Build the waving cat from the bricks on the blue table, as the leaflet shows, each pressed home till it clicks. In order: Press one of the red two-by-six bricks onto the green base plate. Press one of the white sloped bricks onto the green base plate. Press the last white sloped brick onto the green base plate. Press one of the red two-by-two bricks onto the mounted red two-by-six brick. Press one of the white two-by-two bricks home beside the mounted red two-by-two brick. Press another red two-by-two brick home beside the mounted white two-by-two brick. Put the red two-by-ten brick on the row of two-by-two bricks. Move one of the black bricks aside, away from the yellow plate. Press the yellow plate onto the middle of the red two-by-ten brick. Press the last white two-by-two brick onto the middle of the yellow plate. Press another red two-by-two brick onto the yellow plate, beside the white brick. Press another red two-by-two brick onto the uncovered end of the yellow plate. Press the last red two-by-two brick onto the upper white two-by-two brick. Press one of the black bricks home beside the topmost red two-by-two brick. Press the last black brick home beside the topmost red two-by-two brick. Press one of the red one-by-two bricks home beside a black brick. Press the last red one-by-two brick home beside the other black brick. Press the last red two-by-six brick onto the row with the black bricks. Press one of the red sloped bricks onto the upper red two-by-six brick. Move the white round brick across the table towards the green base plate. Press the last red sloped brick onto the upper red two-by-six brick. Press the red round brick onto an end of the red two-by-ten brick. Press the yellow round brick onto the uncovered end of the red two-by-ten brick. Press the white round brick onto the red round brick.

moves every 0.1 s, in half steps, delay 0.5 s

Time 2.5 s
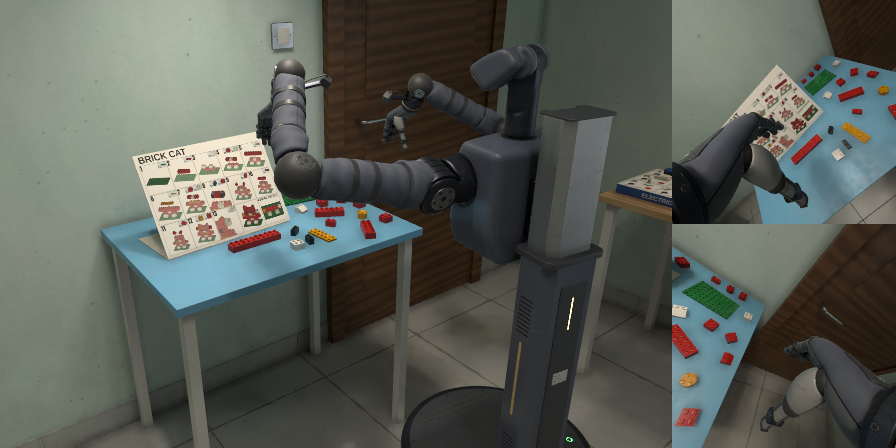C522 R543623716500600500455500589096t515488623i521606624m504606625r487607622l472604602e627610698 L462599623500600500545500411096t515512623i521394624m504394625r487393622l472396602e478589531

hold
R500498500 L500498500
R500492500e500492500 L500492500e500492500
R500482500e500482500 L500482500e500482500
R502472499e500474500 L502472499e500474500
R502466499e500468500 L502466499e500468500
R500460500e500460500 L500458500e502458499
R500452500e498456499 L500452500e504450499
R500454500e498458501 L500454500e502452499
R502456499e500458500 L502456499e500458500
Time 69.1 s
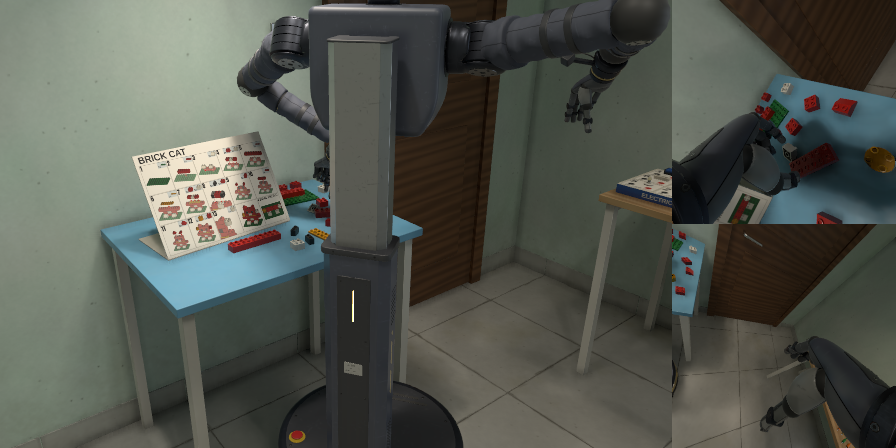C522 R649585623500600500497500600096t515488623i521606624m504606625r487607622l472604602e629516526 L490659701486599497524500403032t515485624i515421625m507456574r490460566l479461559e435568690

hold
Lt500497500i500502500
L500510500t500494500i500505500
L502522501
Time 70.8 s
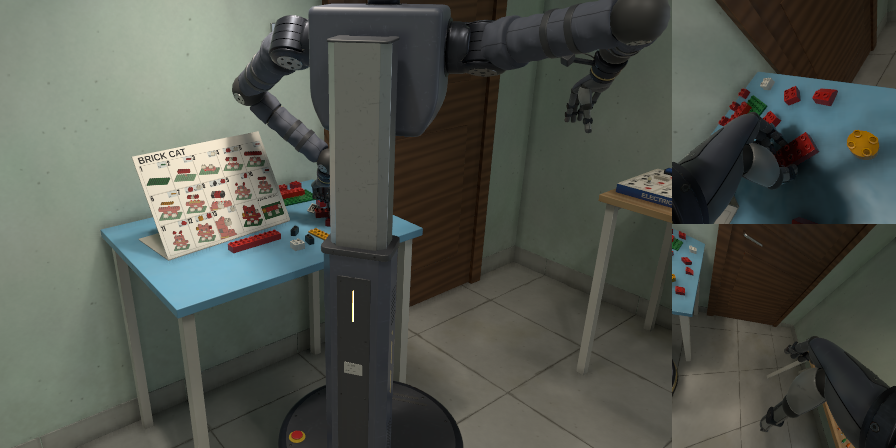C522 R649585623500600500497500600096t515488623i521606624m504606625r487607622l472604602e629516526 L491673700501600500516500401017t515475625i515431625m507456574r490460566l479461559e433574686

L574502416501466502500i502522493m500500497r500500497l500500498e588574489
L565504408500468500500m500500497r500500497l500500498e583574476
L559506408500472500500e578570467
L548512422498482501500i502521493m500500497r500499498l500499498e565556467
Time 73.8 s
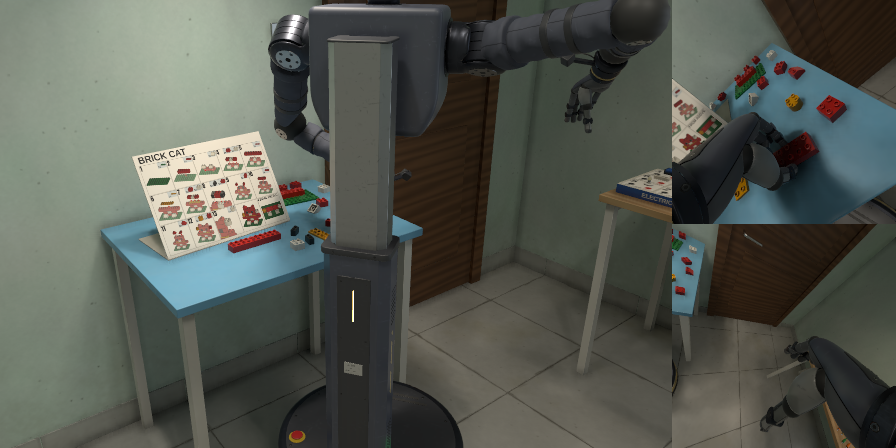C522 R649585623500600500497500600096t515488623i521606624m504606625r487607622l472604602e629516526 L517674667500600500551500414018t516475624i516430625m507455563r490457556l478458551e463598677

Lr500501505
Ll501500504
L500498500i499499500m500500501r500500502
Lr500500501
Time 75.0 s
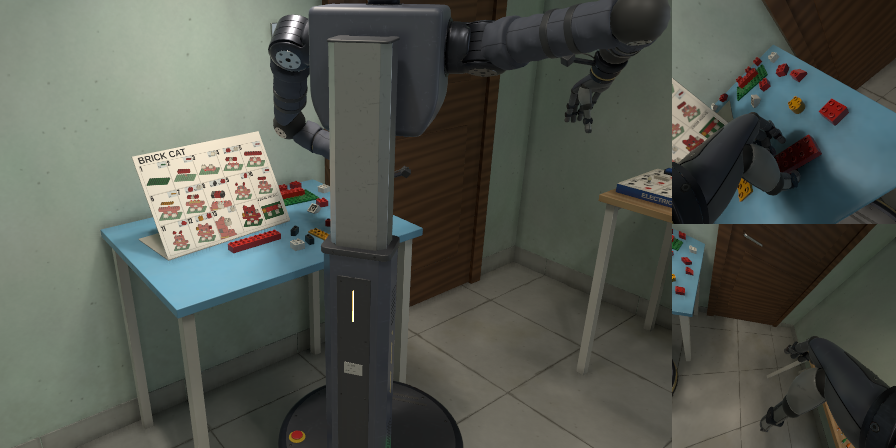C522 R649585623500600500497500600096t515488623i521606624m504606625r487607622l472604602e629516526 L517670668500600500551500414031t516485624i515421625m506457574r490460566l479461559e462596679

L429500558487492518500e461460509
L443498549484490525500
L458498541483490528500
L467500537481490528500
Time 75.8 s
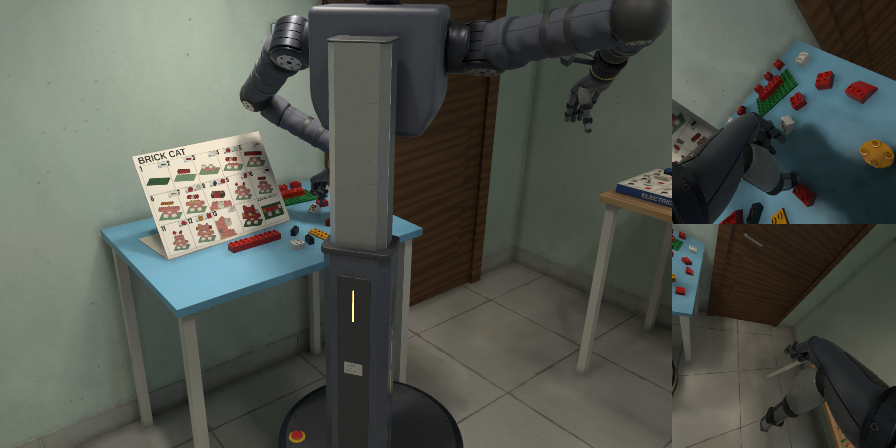C522 R649585623500600500497500600096t515488623i521606624m504606625r487607622l472604602e629516526 L487665692488599491556500417031t516485624i515421625m506457574r490460566l479461559e438578686

L485500529478488525500
L492502529478488525500e552504514
L496502530476490526500
L504504530476490524500
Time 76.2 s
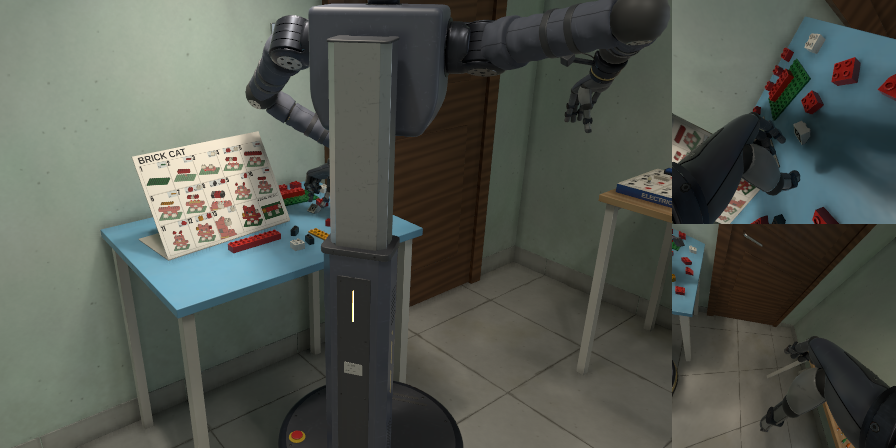C522 R649585623500600500497500600096t515488623i521606624m504606625r487607622l472604602e629516526 L480665699469592475563500422031t516485624i515421625m506457574r490460566l479461559e443577689

L513508523479490521500
L517516516487494514500
L516518512493498506500
L508510506
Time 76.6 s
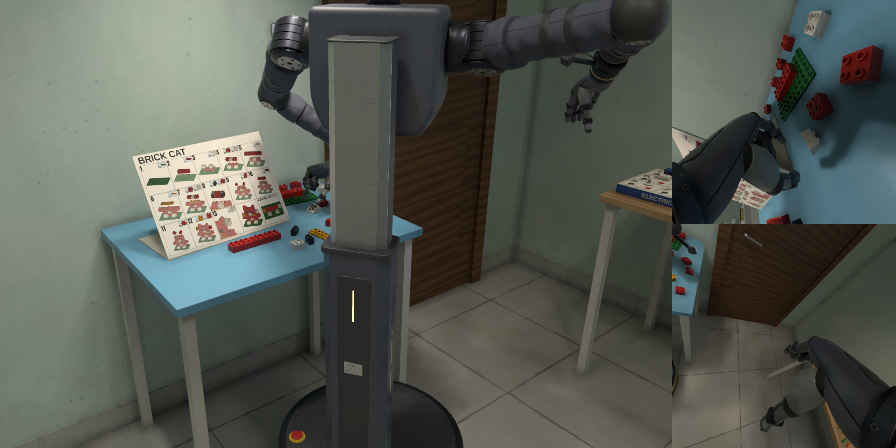C522 R649585623500600500497500600096t515488623i521606624m504606625r487607622l472604602e629516526 L476665704455579457569500428031t516485624i515421625m506457574r490460566l479461559e452578692

L502504501500500500500
hold
hold
L498512501t499495500i500505500
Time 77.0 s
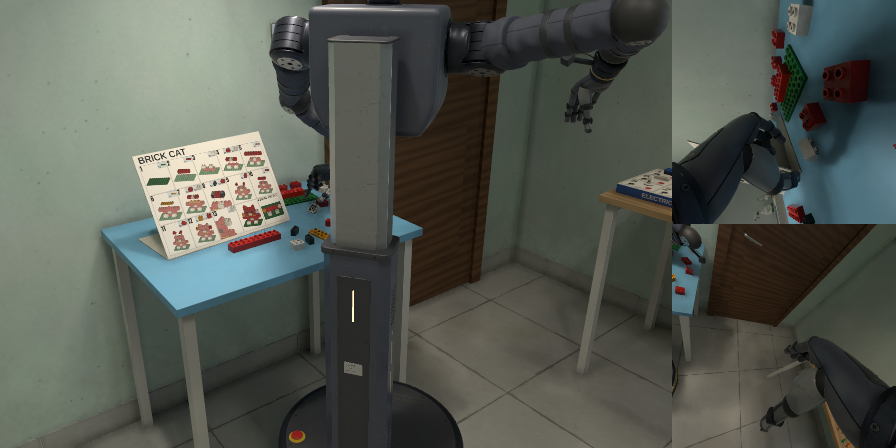C522 R649585623500600500497500600096t515488623i521606624m504606625r487607622l472604602e629516526 L478666709448563443574500433031t516485624i515421625m506457574r490460566l479461559e467582692

L498524501500502500500
L498530499i500505500
L500528500t500496500i500505500
L500520500i500505500
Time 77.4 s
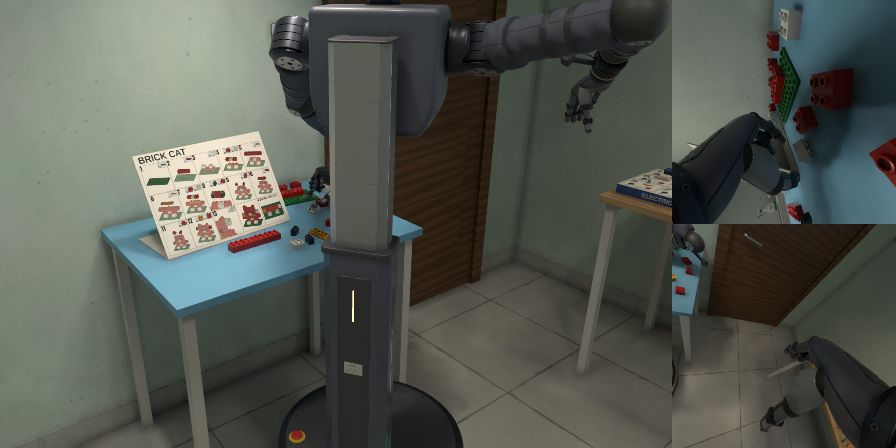C522 R649585623500600500497500600096t515488623i521606624m504606625r487607622l472604602e629516526 L479668710448562442574500433031t516485624i515421625m506457574r490460566l479461559e471584691

L500512500t500497500i500505500
L498506501t500497500i500505500
Lt500496500i500505500
Lt500496500i500506500
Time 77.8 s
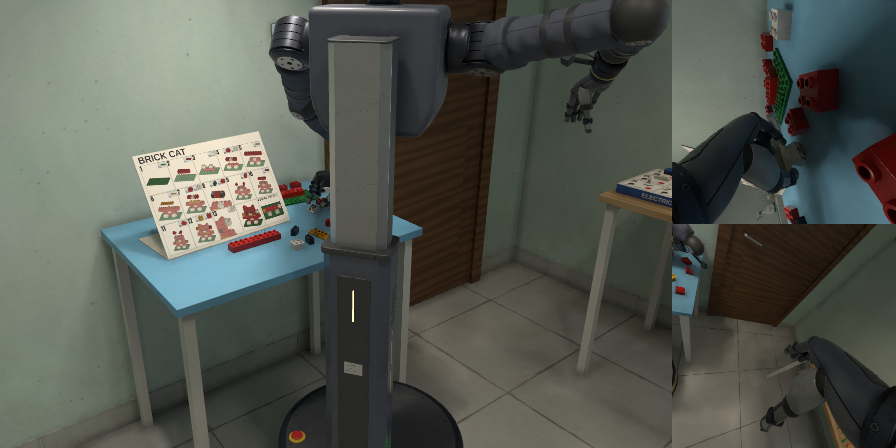C522 R649585623500600500497500600096t515488623i521606624m504606625r487607622l472604602e629516526 L479672710447562442574499432025t515481624i515425625m506457574r490460566l479461559e473586689

Lt500499500i500502500
L500500500t501496499i501506498m500500499r500500499
L500496500t501491498i502510497m500500497r500500497l500500497
L500474500502502499500t501489498i502512497
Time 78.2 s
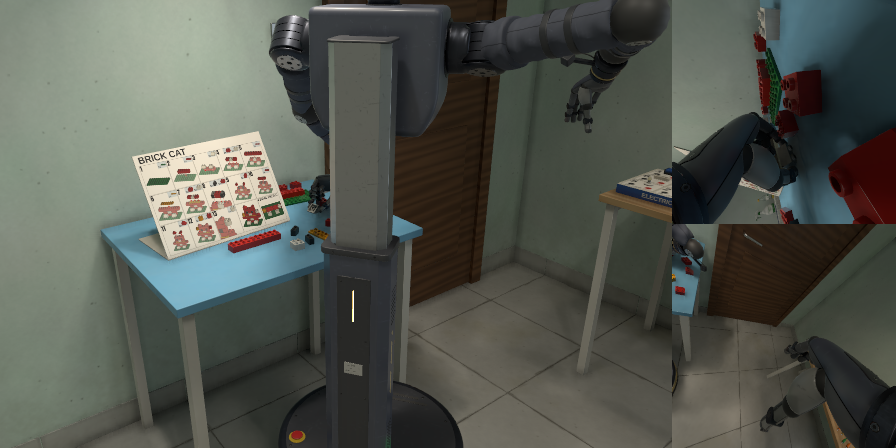C522 R649585623500600500497500600096t515488623i521606624m504606625r487607622l472604602e629516526 L479675710447562442574500432019t515477624i515431626m506457574r490460566l479461559e475588688

L500452500503506497500i501510497m500500497r500500497l501500497
L500458500508516491500t501488497i501511497m500500497r500500497l501499498e447462526
L499472496513524486500m500500497l501499498
L499476496516528483500m500500497r500500497l500500498
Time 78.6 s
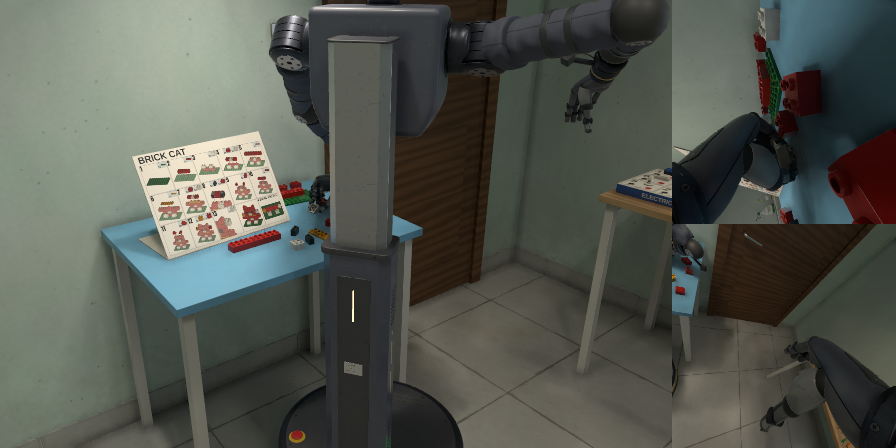C522 R649585623500600500497500600096t515488623i521606624m504606625r487607622l472604602e629516526 L479675710447562442574500432017t515476624i515433625m506457573r490460566l479461559e475588688

L499472498515528481500m500500497r500500497l500500498
L499468498513528480500
L500466500511528480500m500500497r500499498l500499498
L498462501511528480500
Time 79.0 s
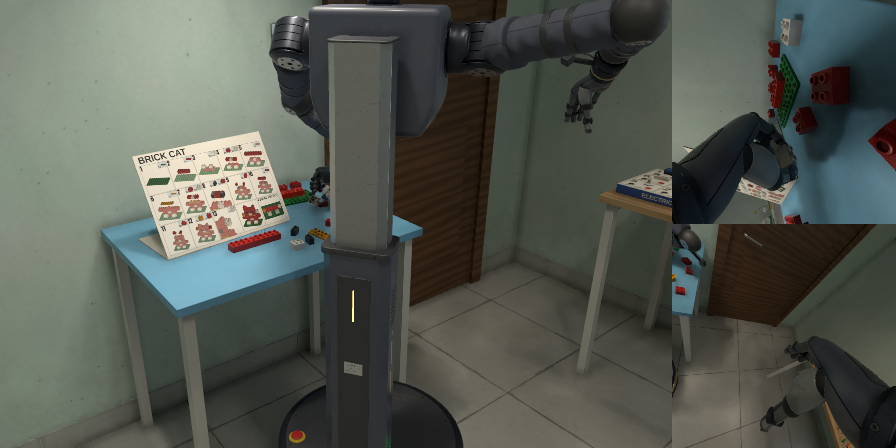C522 R649585623500600500497500600096t515488623i521606624m504606625r487607622l472604602e629516526 L479668710445567450567500426016t515476624i516434625m506457569r490460562l479460555e467582692

L499460502509528479500
L499458502508528477500m500499498r499499499l500499499e441454498
L501456502508528477500
L502452506506528477500
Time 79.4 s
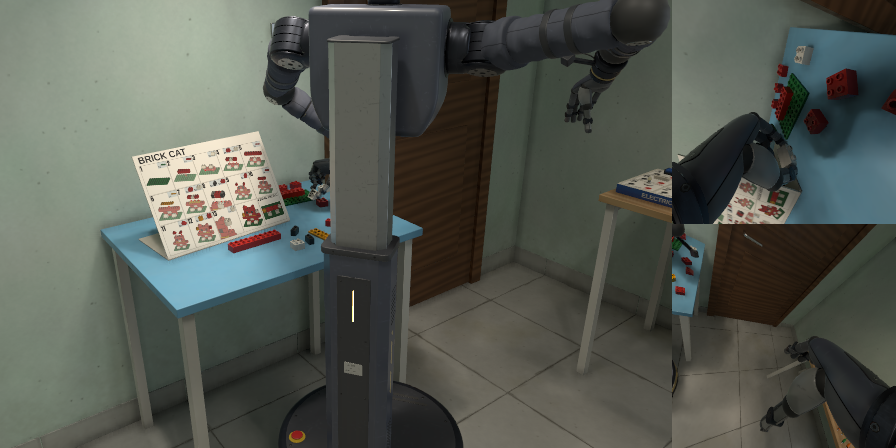C522 R649585623500600500497500600096t515488623i521606624m504606625r487607622l472604602e629516526 L479662710448580470550500413015t515476624i515434625m506457566r490460559l479460553e454575694

L502452506504528478500r500499499
L502450508504530476500
L503448510504530476500
L503446510502528477500
